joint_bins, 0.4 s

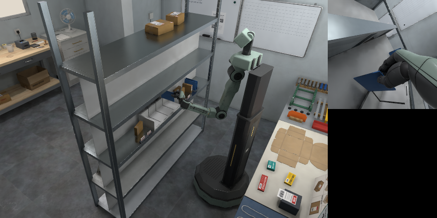R joints -46 4 108 -75 -84 135, 590 187 203, 93 7 -36, 14 -98 16, 0, tips 20 47 149, 31 65 150, 8 66 150, -14 52 67. Torso joints 697. Base. Camera -730 1636 1440, 57 -57 -58, -70 -71 1

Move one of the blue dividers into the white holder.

138 123 138 149 132 135 0 128 128 128 128 128 128 128 128 128 128 128 128 128 128 128 128
